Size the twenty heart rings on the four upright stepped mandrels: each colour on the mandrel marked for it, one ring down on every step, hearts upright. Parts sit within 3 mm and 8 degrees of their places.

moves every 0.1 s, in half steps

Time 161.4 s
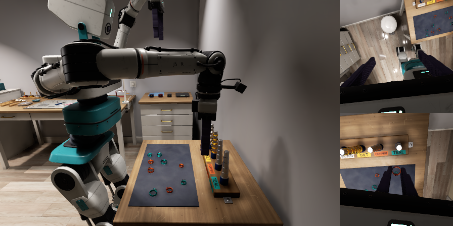C519 R525575369499600500477500403025e458506343 L484482489500600500488500401128e435450533

R568476563500474498500e558492583
R561492558500478498500
R546502540500484498500
R529506523500490498500
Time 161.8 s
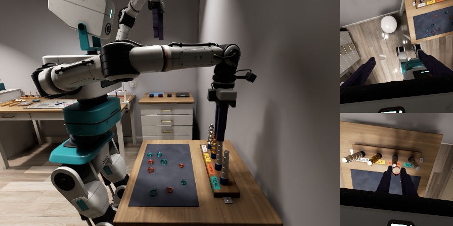C519 R540571383499600500496500400025e469506360 L484482489500600500488500401128e435451533

R512504510
hold
hold
hold
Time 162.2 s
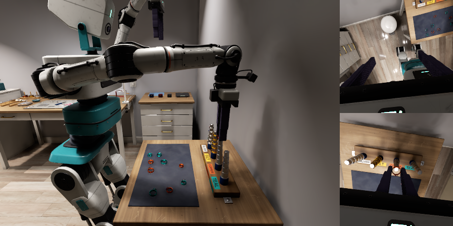C519 R541571385500600500498500400025e470507362 L484482489500600500488500401128e435451533

R500518500
R500536500
R500554500
R500566500
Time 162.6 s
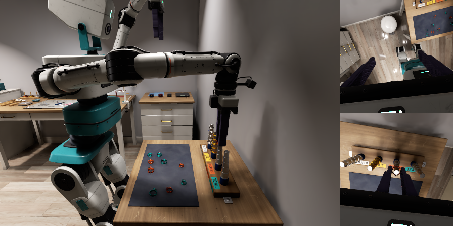C519 R541578385500600500498500400025e470511361 L484482489500600500488500401128e435451533

R500566498
R500558500
R500548500
R500536500e502510502
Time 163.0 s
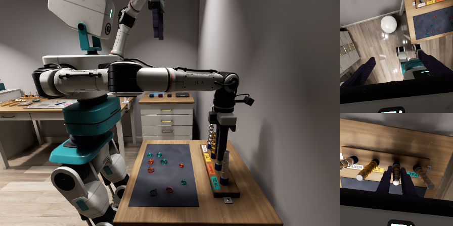C519 R541591385500600500498500400025e471517361 L484482489500600500488500401128e435451533

R500526500
R500516500500500498511
R500508500
hold
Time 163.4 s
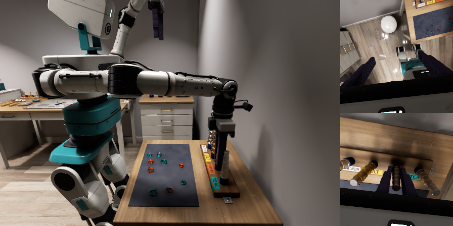C519 R541595385500600500498500400025e471518361 L484482489500600500488500401128e435450533

hold
R500500500
hold
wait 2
R488500500
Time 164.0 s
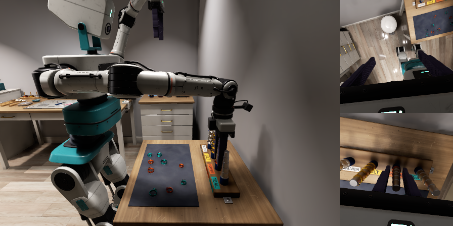C519 R541596385500600500498500400036e471518360 L484482489500600500488500401128e435450533

R470498501500500500497
R443494500
R419494502500506502500
R401498504500530502500e451478432
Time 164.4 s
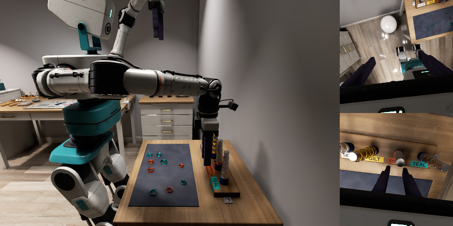C519 R527595385501600500493500400033e464516349 L484482489500600499488499401128e435450533

R391502505500554502500e448476436
R387506506501566504500
R387508506503568504500
R390510508503568504500
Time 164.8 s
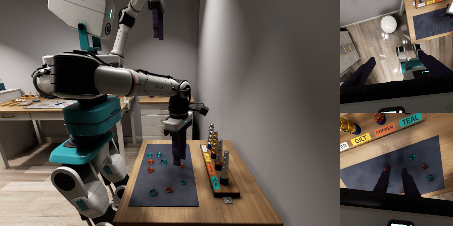C519 R503596387501600500447501415033e452512336 L484482489500600499488499401128e435451533

R390514508501568504500
R397516506500562502500e455500465
R410518506500556502500e465498476
R436514506501540504500e479504486
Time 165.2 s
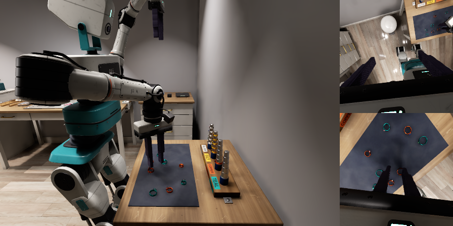C519 R482600388501600500416501446033e442512328 L484482489500600500488499401128e435451533

R462510503500524502500
R482506501500512502500
hold
hold
